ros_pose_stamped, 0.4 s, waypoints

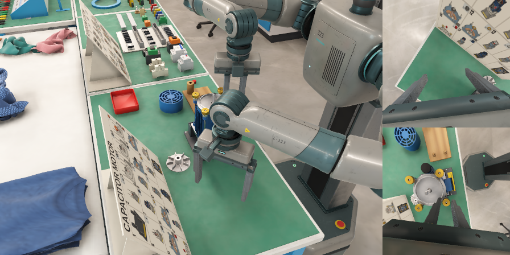R 495 47 1023, 0 0 -100, -93 35 0, 32. L 631 292 949, 1 0 -100, 71 -71 1, 122. Base. Camera 878 769 1621, -24 -71 -66, -95 32 0
right_pose: {position: {x: 0.4947, y: 0.0471, z: 1.0226}, orientation: {x: 0.568, y: -0.823, z: 0.001, w: 0.001}}
right_gripper: {position: 0.0318}
left_pose: {position: {x: 0.6311, y: 0.2918, z: 0.9494}, orientation: {x: 0.924, y: 0.382, z: 0.002, w: 0.003}}
left_gripper: {position: 0.1215}
base: {forward: 0.0000, left: 0.0000, turn_left: 0.000}

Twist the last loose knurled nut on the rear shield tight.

right_pose: {position: {x: 0.4944, y: 0.0475, z: 1.0224}, orientation: {x: 0.287, y: -0.958, z: 0.001, w: 0.003}}
right_gripper: {position: 0.0198}
left_pose: {position: {x: 0.6312, y: 0.2921, z: 0.9493}, orientation: {x: 0.924, y: 0.383, z: 0.001, w: 0.001}}
base: {forward: 0.0000, left: -0.0008, turn_left: 0.000}
